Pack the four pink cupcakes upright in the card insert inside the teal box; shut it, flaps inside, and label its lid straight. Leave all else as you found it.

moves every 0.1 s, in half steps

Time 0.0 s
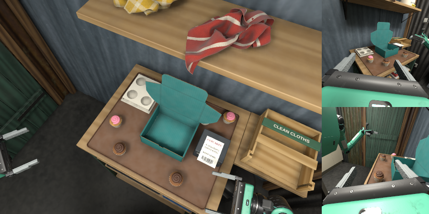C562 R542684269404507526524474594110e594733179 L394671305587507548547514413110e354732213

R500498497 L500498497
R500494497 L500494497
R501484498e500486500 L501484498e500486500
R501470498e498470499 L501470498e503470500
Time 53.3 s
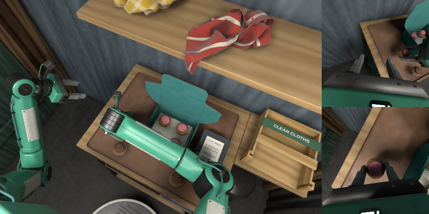C562 R460704345495589545599500512052e543664272 L422679365560571538554500416062e378712287

R579448465500538500500
R583456463500532500500
R587466461500530500500
R586478458500530500500
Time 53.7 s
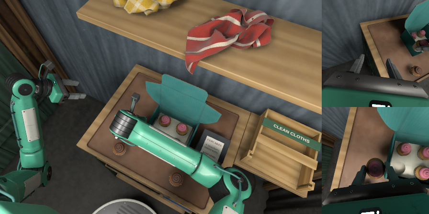C562 R478694337506589545599500487052e554663267 L422679365560571538554500416062e378712287

R583490459500532500500
R577502461498532499500e550484474
R560506467498528499500e545468485
R541504477500522500500e531472490
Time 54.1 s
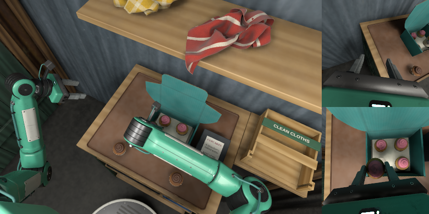C562 R494694329516589542593500464052e565660261 L422679365560571538554500416062e378712287

R522504486500512500500e516486494
hold
R502498497
hold
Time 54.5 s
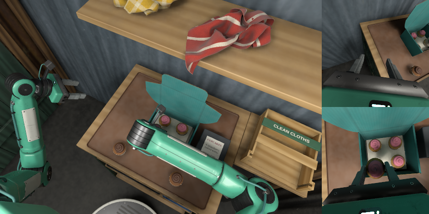C562 R497695328518589541591500459052e568658261 L422679365560571538554500416062e378712287

hold
R503504500
R504512505
R506524509
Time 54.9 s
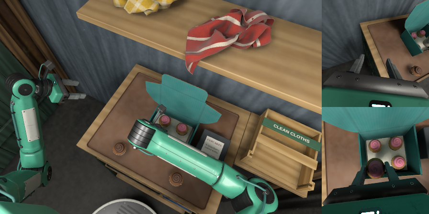C562 R498697329519589542591500459052e568659260 L422679365560571538554500416062e378712287

R506536509
R504550505
R503556502
R503554500
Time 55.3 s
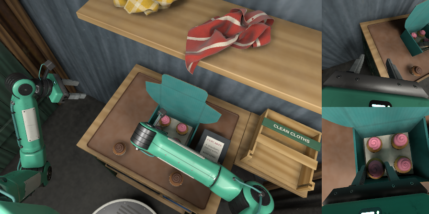C562 R498708331519589541591500459052e567663259 L422679365560571538554500416062e378712287

R502550497
R500538497
R500526497
R501514498
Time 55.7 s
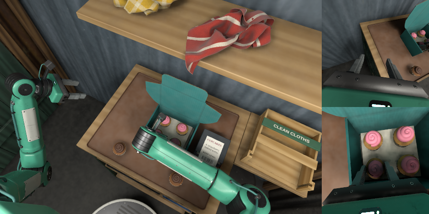C562 R498716331519589541591500459052e566667257 L422679365560571538554500416062e378712287

R501508498
hold
hold
hold
R500498497500502500511 L500498497500500500489
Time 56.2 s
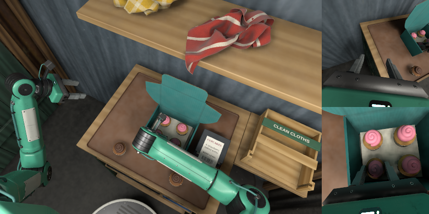C562 R498717331519589541591500459052e566668256 L422679365560571538554500416062e378712287

hold
R502498497500500500500
R502498497
R500492497 L508496499
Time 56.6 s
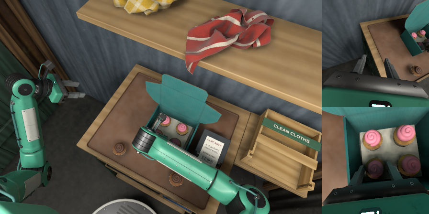C562 R498717331519589541591500459063e566668256 L421679365560571538554500416051e378712287

R500480497 L519496501
R501462498 L534496507501500498500
R502440497 L552494513503502495500
R506426495502498501500 L572494517505504493500
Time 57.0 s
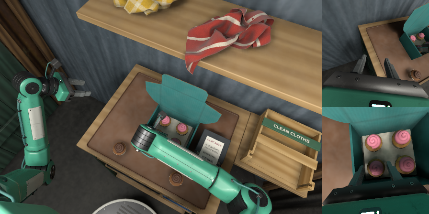C562 R498709331519589541591500459063e566665258 L429678367561569538553500415051e382712289

R517422493503496500500 L584494520503504495500
R535430488508492499500 L593492522503504495500
R557444482514486498500e565464458 L594492523505504493500
R578458477517480497500e580466432 L594492523505502493500
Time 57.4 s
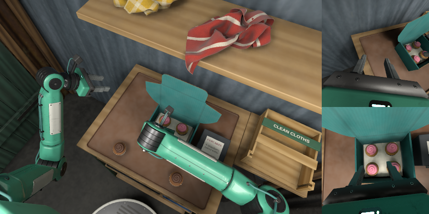C562 R506694329517586548594501465063e576657254 L449678372565566538551500414051e393711294

R590466473520478497500e586474409 L593492522505502493500
R595470474521478498500e584476395 L593492522505504493500
R596472480518480498500 L591492523506504492500
R598474486514484498500 L585492521505504493500
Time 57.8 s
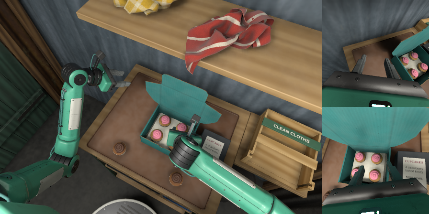C562 R527688324509578562598503481063e594651232 L469676378569561539549500413051e406709298

R599476492511486498500 L575494519503504495500
R602478499511488498500 L558496514503502495500
R602480501510490500500e532468417 L537496509
R600480500508492499500e526466425 L519496504502500497500
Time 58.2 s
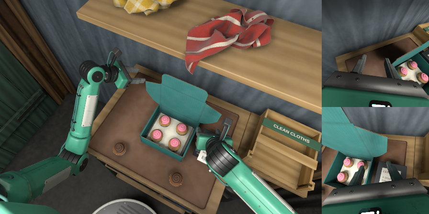C562 R549683323503573569600504491063e603645211 L483676381572558538547500412051e414707300

R600478500508492499500e520472431
R590480508511490498500e513478448 L498500499
R575478522514488498500
R547478538514484498500
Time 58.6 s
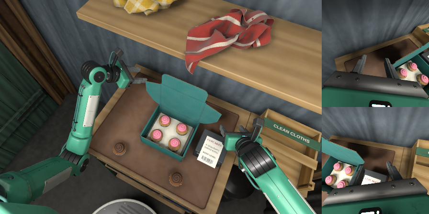C562 R570679326499567574600503499063e607640199 L484675381572557539547501412051e414707300

R515478552517482497500
R493480554517482497500
R487486542511488498500
R488490524508494499500
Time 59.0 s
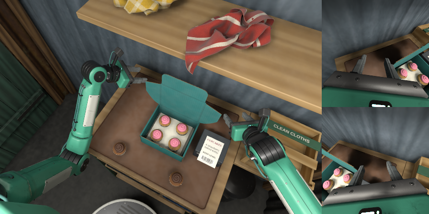C562 R571676337490559580599501512063e606640204 L484676382572557539547501412051e414707300

R493494507
hold
hold
hold
hold
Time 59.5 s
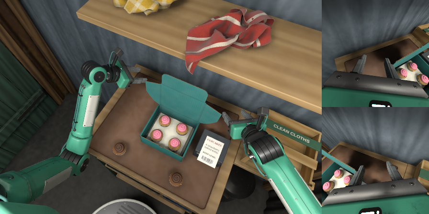C562 R571675338489557581599500513063e606641204 L484675382572557539547501412051e414707300

hold
R496498499 L494498501
R494498501500498500500
hold
hold
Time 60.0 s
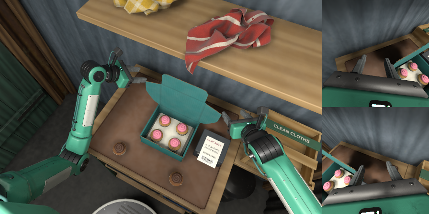C562 R570675338489557581599500514063e606641205 L484675382572557539547501412051e414707300

hold
R489498495500500500489 L500498490
R481498492 L501498481
R471498482500498500500 L502498467498502499500
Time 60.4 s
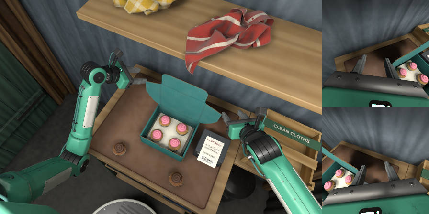C562 R568676337489557581599500514052e605641205 L484675380572557539547501412051e414708299

R460498474498496499500e502498494 L501498454498506499500e492510484
R453498469498488499500e503492492 L501498447500514500500
R444498472500478500500e503492492 L509498443500524500500
R448502483500468500500e502484504 L516502450500532500500
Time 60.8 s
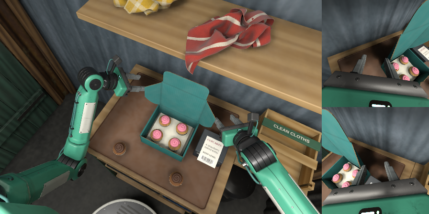C562 R559675331482558580597500523051e606640202 L484675369576557531538500407051e412710295

R455500495500462500500 L522500459500538500500
R459498505500460500500 L525498469498542499500
R463498511500458500500 L526498477498542499500
R468498514500456500500 L527498482500542500500
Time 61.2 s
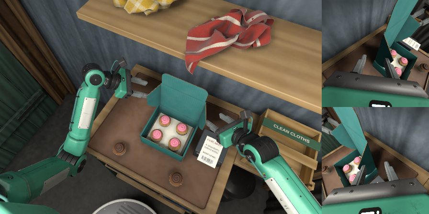C562 R551676332459558570586500551052e606637206 L490675362582557507508500400051e411708300

R470498515500456500500 L529498486500544500500
R470498518501458498500 L530496489500544500500e508468547
R470498518501458498500 L527496490500542500500e489462556
R472498515500456500500 L524496490500542500500e475456563
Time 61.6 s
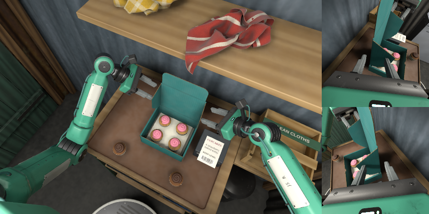C562 R545675336438558553565500576052e603642216 L497675360579558480475500403051e412701310

R475498511502458501500 L520498489501542498500e487454557
R477500505505464496500 L515500486504536498500e493464541
R477502494510470493500 L506500477511530495500e485476528
R477504477518480488500 L494504467519520491500e473502503
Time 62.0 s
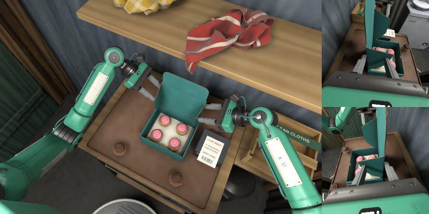C562 R540676337427558536543498590052e598645226 L500676358572558461451502413052e408693320

R475510463528490485500 L484510457526510487500
R475514455533496482500 L481514454534502483500
R479516458536500481500 L480516459537500482500
R481522464537502482500 L481522464537500482500
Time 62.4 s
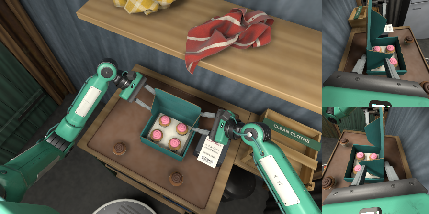C562 R535679329432558546534469589052e602648215 L496679348577557471448531421052e398701312

R483526468538500481500 L483526468538500481500
R484528471538500481500 L486530471538500481500
R485530472537500482500 L485530472537500482500
R486530475536500481500 L487532474534502483500
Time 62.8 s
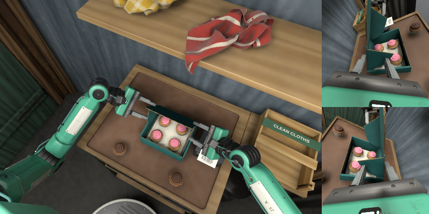C562 R532685322440551562527441576052e603652203 L493685341585551488455560434052e388709298

R488528479533500482500 L489530477533502484500
R490522486524500487500 L492524484525500489500
R494514491516500492500e498506489 L494516491516500492500
R496506495 L498508496508500496500
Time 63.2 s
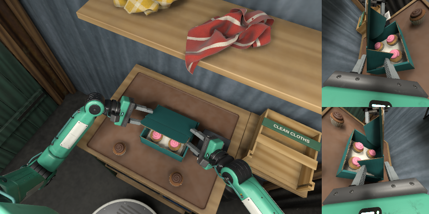C562 R530691319445544571520425563052e602655198 L491690338590544496461575447052e381712287

R497500498503500500500 L498502499
hold
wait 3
L500498497
hold
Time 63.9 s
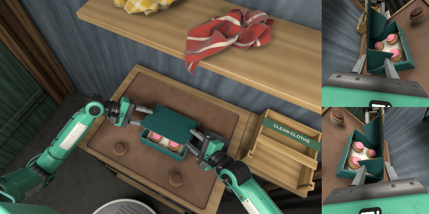C562 R530691319445544571520424562052e602655197 L491691338590544497461576448052e381712286

hold
L500500497500500500532
hold
hold
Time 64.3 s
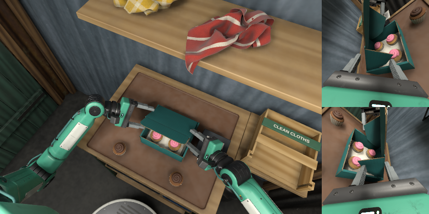C562 R530691319445544571520424562052e602655198 L492691338590544497461576448084e381712286

hold
hold
L498500496498500499500
L496502492497500500500
R502500497 L498506486497498500500
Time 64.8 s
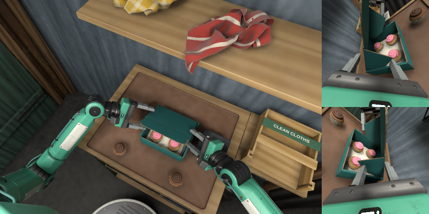C562 R530691319445544571520424562052e602655198 L491691337590544497461575447084e381713286

R509498494 L503510482496496499500
R518494488499504502500 L513510482496494495500
R528488485498508503500 L520504485497492490500
R528476488496516509500 L520502489499492492500
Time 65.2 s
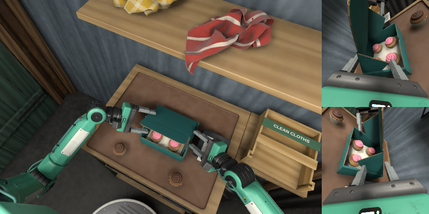C562 R534690317447544572522425562052e603653194 L494693334591541499466575443084e382715280

R526460494492526514500 L515500493500494493500
R520448499487534518500 L508500496
R515442503485540521500
R510442507485544524500
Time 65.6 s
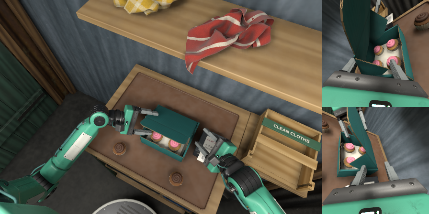C562 R540680317460544580547434559052e603653190 L497694333593538502470576442084e384716277

R506444509485546524500
R496450509485548524500
R483456510485546524500
R471462509485546524500
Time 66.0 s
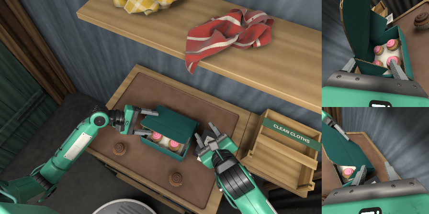C562 R539669319481548586576452544052e599663196 L497694333593538502470576442084e384716277

R463468511485546524500e468540590
R459474510485546524500e461532603
R455476508485546524500
R450478504485546524500
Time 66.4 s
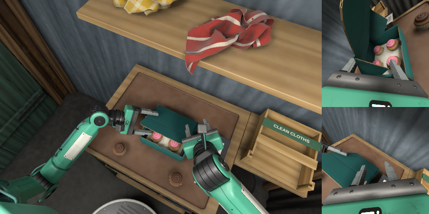C562 R531662321502556583594471517052e591670218 L497694333592538502470576442084e384716278

R444486499484546523500
R435494495484546523500e434504613
R430502492484546523500e442482606
R432504489485544521500e444474595
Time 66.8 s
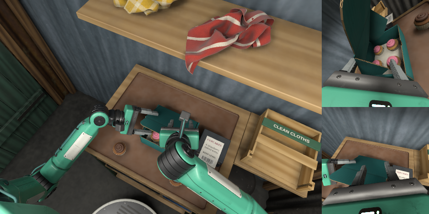C562 R517661321518567572598489485052e577671242 L496694333593538502470576442084e384716277

R435504488488540521500
R446502489490530517500e450486560
R464502492492520511500e490452542
R485502494495512507500e511450523
